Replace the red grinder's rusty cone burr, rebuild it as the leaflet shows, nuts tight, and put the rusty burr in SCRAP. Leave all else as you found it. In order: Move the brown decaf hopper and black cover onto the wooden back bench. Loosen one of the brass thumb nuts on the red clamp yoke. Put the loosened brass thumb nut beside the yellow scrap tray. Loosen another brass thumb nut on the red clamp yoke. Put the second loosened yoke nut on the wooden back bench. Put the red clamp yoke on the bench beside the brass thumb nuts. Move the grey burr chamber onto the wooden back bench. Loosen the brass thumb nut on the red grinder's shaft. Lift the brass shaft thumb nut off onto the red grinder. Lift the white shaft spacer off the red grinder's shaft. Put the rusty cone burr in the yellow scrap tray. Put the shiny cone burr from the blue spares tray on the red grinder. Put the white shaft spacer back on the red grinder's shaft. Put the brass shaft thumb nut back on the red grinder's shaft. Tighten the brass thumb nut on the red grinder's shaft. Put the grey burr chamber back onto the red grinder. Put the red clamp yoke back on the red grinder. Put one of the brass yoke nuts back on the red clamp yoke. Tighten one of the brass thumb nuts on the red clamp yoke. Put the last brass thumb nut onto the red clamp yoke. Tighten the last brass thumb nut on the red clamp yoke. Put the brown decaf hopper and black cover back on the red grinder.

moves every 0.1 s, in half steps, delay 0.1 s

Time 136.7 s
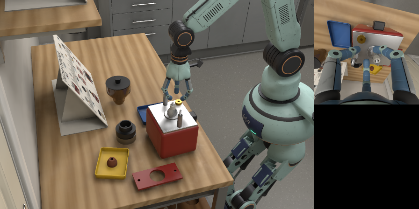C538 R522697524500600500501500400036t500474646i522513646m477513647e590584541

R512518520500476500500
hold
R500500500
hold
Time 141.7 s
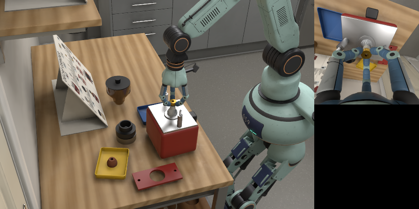C538 R518696511500600500492500400020t500481646i515509646m485508646e586586537

R502500500498622500500
R502500500498620500500
R502500500500618500500
R502500500500620500500
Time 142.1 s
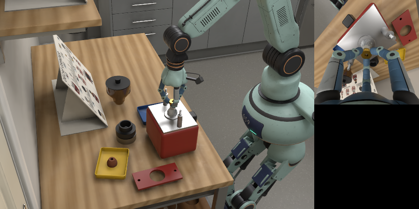C538 R518696511500600500417500444020t500481646i515509646m485508646e586586537

R502500498498622500500
R502500498498620502500
R502500498500620502500
R500500498500620500500
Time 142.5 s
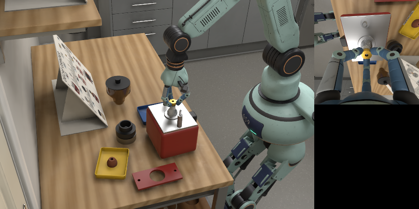C538 R518696511500600500405500530020t500482646i515510646m485509646e586586537

R500500500500620500500
R500500500500620500500
R500500498500622502500
R500500500500620502500t500507496i491494495m510494495
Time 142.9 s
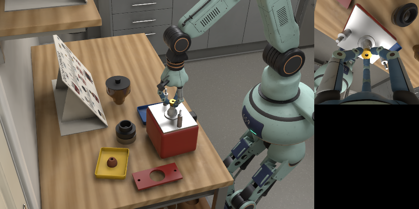C538 R518696511500600500464500593020t500482646i516510646m485509646e586586537

R500500500500620502500t500502499i497498499m503498499
R500500500500604500500t500499500i501501500m499501500
R500500500500520500500t500497500i503502500m497502500
R498500500500430500500t500495500i504503500m495502500
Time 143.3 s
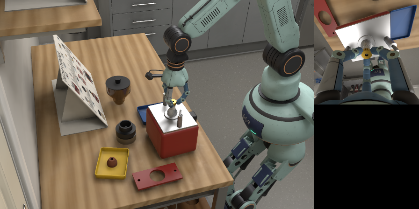C538 R518696511500600500547500588022t500481646i517510646m485510646e586586537

R500500500500388500500
R500500500500382500500t500498500
R500500500500380500500t500499500m498501500
R500500500500380498500i501500500
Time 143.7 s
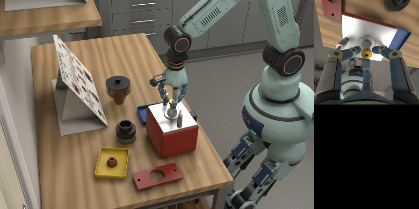C538 R518696511500600500482500598031t500476646i520512646m480511646e586586537

R500500500500380498500
R500500500500380500500m499501500
R500500500500380500500t500499500
R500498500500380500500
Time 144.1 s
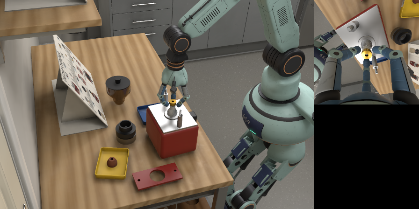C538 R518696511500600500412500547033t500476646i521512646m479512646e586586537

R500500500500380498500
R500500500502380498500
R500500500502380500500
R500500500500380500500
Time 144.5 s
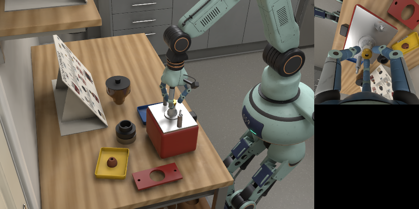C538 R518696511500600500408500460034t500475646i521512646m478513647e586586537

R500500500500380500500
R500500500500380498500
R500500500500380498500
R500500500500382500500
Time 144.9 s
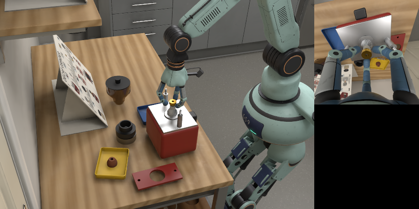C538 R518696511500600500475500403034t500475646i521512646m478513647e586586537

R500500500500380500500
R500498500500380500500
R500500500500380500500
R500500500502380500500t500504500i496498500m504497500
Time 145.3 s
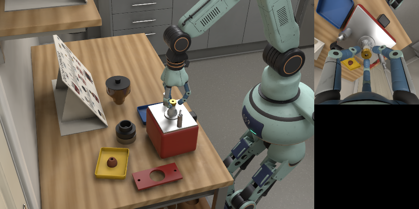C538 R518696511500600500559499420034t500475646i521512646m478513647e586586538

R500500500502380500500
R500500498500388500500i496498500
R500500500500428500500t500504500i496497500m504498500
R500500500500474500500t500504500i496497500m504498500
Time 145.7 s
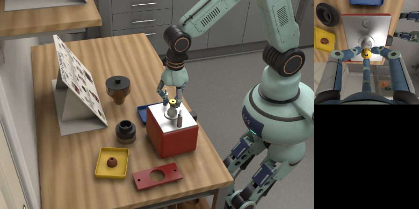C538 R518696511500600500600500494026t500478646i518511647m482510647e586586537

Ri496497500m504498500
Rt500501500i498498499m502499499
R500500500500510500500t500505498i492495496m507496496
R500500500500550500500t500509496i487493493m512493493
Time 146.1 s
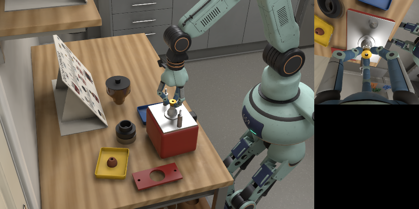C538 R518695511500600500600500506022t500480647i516510647m484509647e586586537

R500500500500594500500t500510495i486492492m514492493
R500500500500616500500m513492493
R500500500500622502500
R500500500500620502500
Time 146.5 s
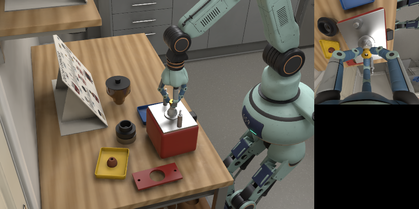C538 R518696511500600500586500450020t500481646i516508646m485509646e586586537

R500498500500620500500i486494493
R500498502498622500500
R500500502500620502500
R500500500500620500500
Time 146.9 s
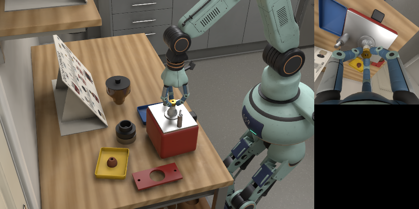C538 R518696511500600500514500401020t500481646i515509646m485509646e586586537

R500498500500620500500
R500498502500620500500
R502500500500620502500
R502500500500620502500
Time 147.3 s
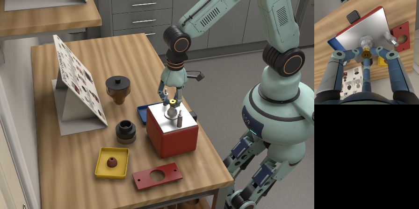C538 R518696511500600500431500427020t500481646i515509646m485509646e586586537

R502498500498620500500
R500498500498620500500
R500500500500620500500
R502500500500622500500
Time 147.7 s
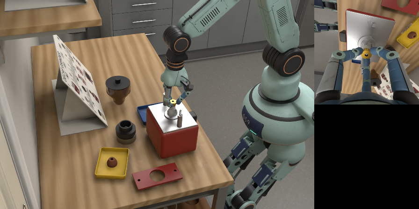C538 R518696511500600500400500508020t500482646i515509646m485509646e586586537

R502498500500620502500
R502498500500620502500
R502500500500620500500
R500500500500622500500i487493493m512491493
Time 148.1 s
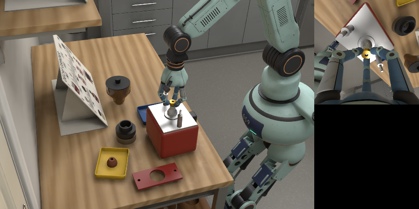C538 R518696511500600500444500583020t500482646i515509646m485509646e586586537

R500500500500620502500t500507497i490494495m509493495
R500498500500620502500t500502499i496498498m503498498
R500498498500604500500t500499500i501501500m499501500
R500500498500522500500t500497500i503502500m497502500
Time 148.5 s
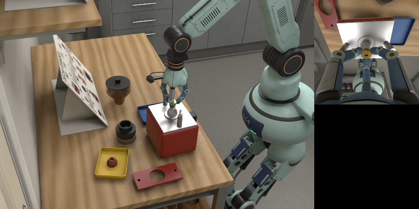C538 R518696511500600500530500595021t500481646i516509646m484509646e586586537

R500500500500432500500t500496500i504503500m496502500
R500500500500388500500t500496500
R500500500500380500500t500498500i503502500m497502500
R500500500500380500500t500499500
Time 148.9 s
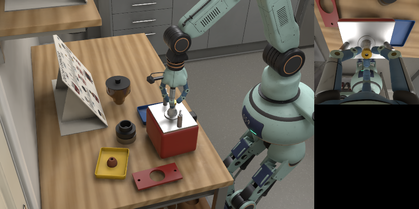C538 R518696511500600500504500600029t500477646i519511647m481511646e586586537

R500500500500380498500t500499500m498501500
R500500500500380498500i501500500
R500500500500380500500t500499501
R500500500500380500500
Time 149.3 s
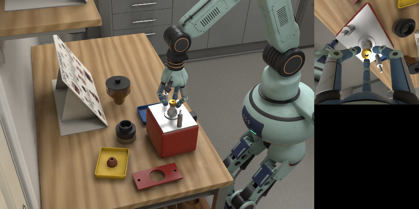C538 R518696511500600500424500565033t500476646i521513647m479512646e586586537

R500500500500380500500
R500500500500380498500
R500500500502380498500
R500500500502380500500
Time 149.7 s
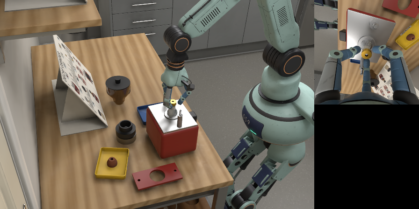C538 R518696511500600500402500481034t500475647i522512647m478513646e586586537

R500500500500380500500
R500500500500382500500
R500500500500380500500
R500500500500380498500
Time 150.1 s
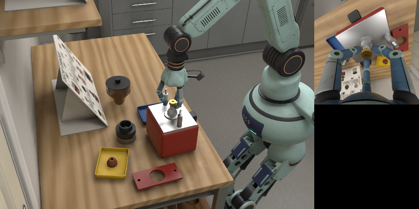C538 R518696511500600500453500412034t500475647i522512647m478513646e586586537

R500500500502380498500
R500500500500380500500
R500500500500380500500
R500500500500378500500
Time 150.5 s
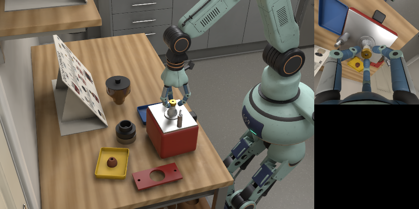C538 R518696511500600500540500408034t500475647i522512647m478513646e586586537

R500500500500380500500t500506500i496498500m504498500
R500500500500382500500
R500500500500388500500t500506500i496498500m504498500
R500500500500430500500t500506500i495497500m504498500
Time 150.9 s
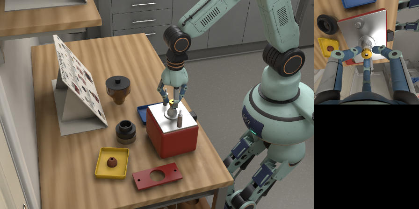C538 R518696511500600500597500475028t500479647i519511647m481511646e586586537

R500500500500474500500t500500499m504498500
Ri495497500m504497500
Rt500505498i497498498m502498499
R500500500500510500500t500511497i492495496m507496496
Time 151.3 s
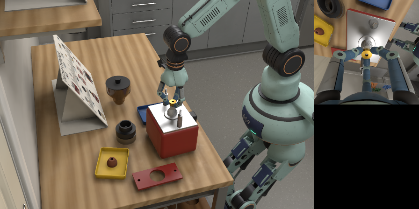C538 R518696511500600500600500506023t500480647i516510647m483510647e586586537

R500500500500550500500t500516494i485491491m515492492
R500500500500594500500t500520490i478488486m521488487
R502500500500616500500
R502500500500622500500
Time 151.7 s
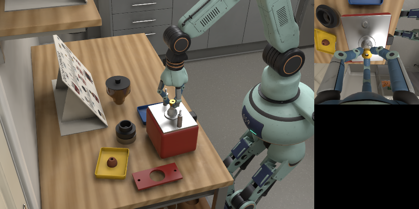C538 R518696511500600500596500471020t500483647i516509647m485510646e586586537

R502500500500620500500t500518491i479488487
R502500500500620500500
R502500498500620500500
R500500498500620500500
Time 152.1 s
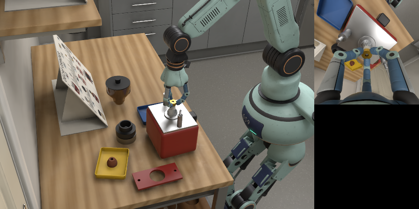C538 R518696511500600500536500407019t500483647i516509646m485510646e586586537

R500500498500620500500
R500500498500622500500
R500500500500620502500
R500500500500620502500
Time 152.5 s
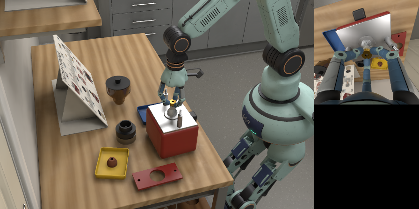C538 R518696511500600500449500414019t500483647i516509646m485510646e586586537

R500500498498620502500m519486487
R500500500498620500500
R500500500500622500500
R500500500500622500500
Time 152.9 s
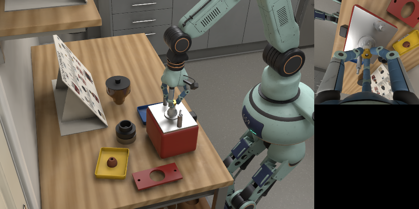C538 R518696511500600500401500485019t500483647i516509646m485509646e586586537

R500500500500620502500
R500500500500620502500
R500500500500620502500
R500500500500620500500
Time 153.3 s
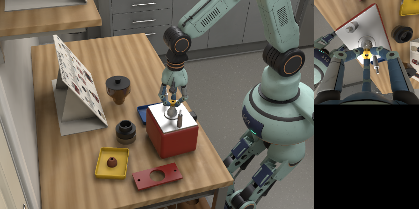C538 R518696511500600500427500569019t500483647i516509646m485509646e586586537

R500500500500620500500
R500500500500620502500t500514494i483491491m515490491
R500500500500620502500t500505498i494497497m505496497
R500500502500604500500t500499500i501500500m499500500
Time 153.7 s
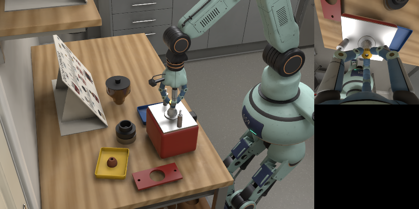C538 R518696511500600500508500600019t500483647i516509646m485509646e586586537

R500500502500522500500t500497500i503501500m497501500
R500500500500432500500t500495500i504503500m496502500
R502500500500388500500t500493499i506504500m494504500
R500500500500380500500i504503500m495503500
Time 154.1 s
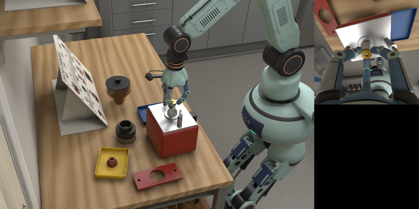C538 R518696511500600500526500596026t500479647i518510647m482510646e586586537

R500500500500378500500t500497500i502501500m498501500
R500500500500380500500
R500500500500382500500t500501500
R500500500502380498500
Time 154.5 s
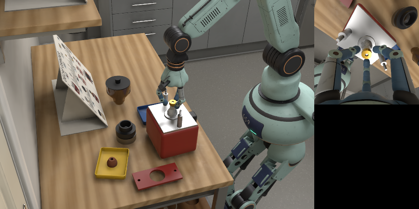C538 R518696511500600500441500580035t500474647i522513647m478513646e586586537

R500500500502380498500
R500500500500380500500
R500500500500380500500
R500500500500380498500
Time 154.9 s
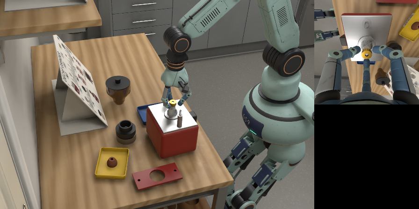C538 R518696511500600500400500504034t500475646i522513647m478512646e586586537

R500500500500380498500
R500500500500380500500
R500500500500380500500
R500500500500380500500
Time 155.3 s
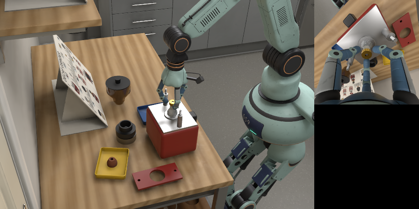C538 R518696511500600500435500424034t500475646i522513647m478512646e586586537

R500500500502380500500
R500500500502380500500
R500500500500380498500
R500500500500382498500
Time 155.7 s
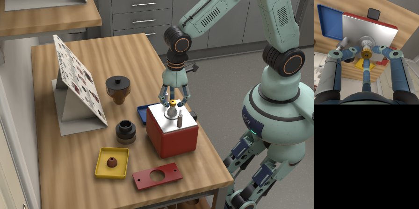C538 R518696511500600500520500402034t500475646i522513647m478512646e586586537

R500500500500382500500
R500500500500380500500t500505500i496498500m503498500
R500500500500380500500
R500500500500388500500i496498500m504498500
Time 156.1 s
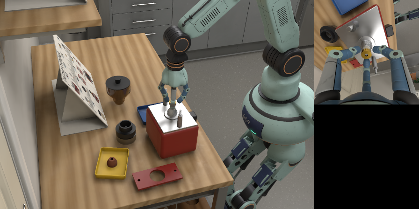C538 R518696511500600500589500454033t500476646i521512647m479512646e586586537

R500500500500428500500t500505500i496497500m504498500
Rt500505500i496497500
R500500500500496500500t500499500i496497500m504498500
Rt500501499i499499499m501500500
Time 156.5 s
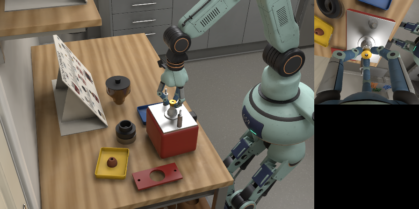C538 R518696511500600500600500506023t500481647i517510647m483510646e586586537

Rt500508496i491495495m508495496
R500500500500508500500t500516493i484491490m516491491
R500500500500548500500t500519491i479488487m521488487
R500500500500592500500
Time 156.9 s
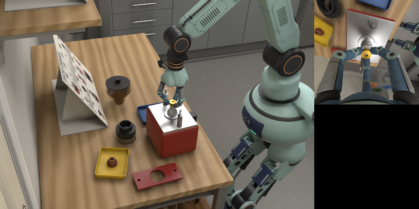C538 R518696511500600500600500504020t500482646i516509646m484509646e586586537

R500500500500612502500m519487488
R500498500500614502500
R500498500500614500500
R500500500500614500500
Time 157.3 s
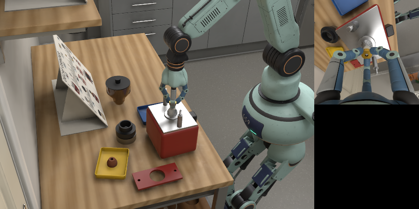C538 R518696511500600500575500434019t500483646i515508646m485510646e586586537

R500498500500616500500
R500498500500614500500
R500500500498614500500
R500498500500614502500
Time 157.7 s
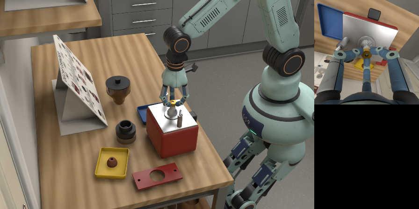C538 R518696511500600500499500400019t500483646i515508646m485510646e586586537

R500498500500614502500
R500498500500614500500
R500498500498616500500
R500498500500616500500
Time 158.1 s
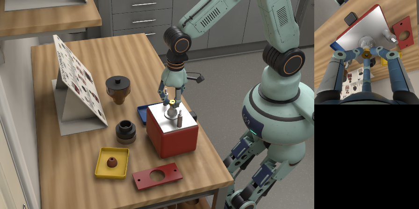C538 R518696511500600500424500435019t500483646i515508646m485510646e586586537

R500498500500614502500
R500498500500616502500
R500498500498616502500
R500498500498616500500
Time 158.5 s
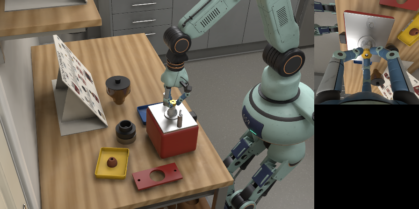C538 R518696511500600500401500514019t500483646i516508646m485510646e586586537

R500498500500614500500i479490488m518486488
R500498500500616500500
R500498500500614502500
R500498500500614502500
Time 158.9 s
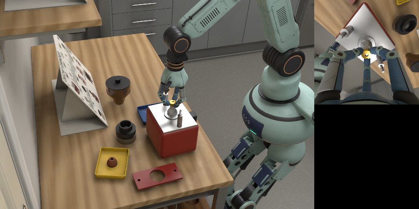C538 R518696511500600500447500585019t500483646i516508646m485510646e586586537

R500498500500616500500i477492488m516483488
R500498500500608500500
R502498500500566500500i476499489m513477488
R504498500500524500500i476502489m511474487
